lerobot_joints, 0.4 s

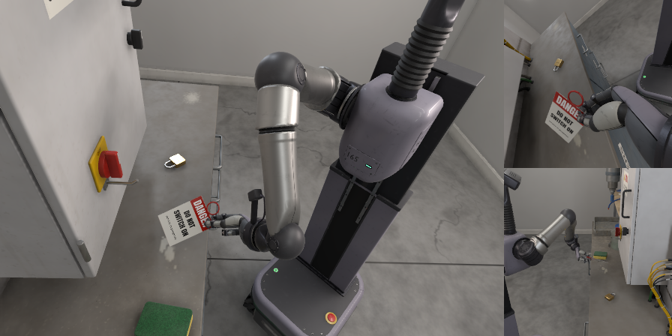R joints 122 1 33 97 107 89 95, 471 -159 955, 56 -78 -27, -72 -29 -63, 0, tips 12 34 104, 19 44 104, 4 42 105, -9 36 47. Torso joints 766. Camera 765 151 1531, -59 -44 -68, -67 73 11
{"j1.pos": 121.7, "j2.pos": 0.8, "j3.pos": 33.4, "j4.pos": 96.7, "j5.pos": 106.7, "j6.pos": 89.0, "j7.pos": 94.7, "grip.pos": 0, "thumb_x.pos": 12.4, "thumb_y.pos": 34.4, "thumb_z.pos": 104.0, "index_x.pos": 19.5, "index_y.pos": 44.3, "index_z.pos": 104.4, "middle_x.pos": 4.1, "middle_y.pos": 41.7, "middle_z.pos": 104.7, "ring_x.pos": -8.7, "ring_y.pos": 35.8, "ring_z.pos": 46.8, "t1.pos": 765.7}

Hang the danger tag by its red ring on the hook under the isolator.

{"j1.pos": 125.7, "j2.pos": 5.6, "j3.pos": 35.3, "j4.pos": 98.4, "j5.pos": 106.2, "j6.pos": 94.9, "j7.pos": 62.2, "grip.pos": 0, "thumb_x.pos": 12.8, "thumb_y.pos": 46.2, "thumb_z.pos": 99.7, "index_x.pos": 18.4, "index_y.pos": 39.5, "index_z.pos": 102.3, "middle_x.pos": 5.0, "middle_y.pos": 36.0, "middle_z.pos": 101.8, "ring_x.pos": -8.6, "ring_y.pos": 35.3, "ring_z.pos": 47.1, "t1.pos": 765.7}
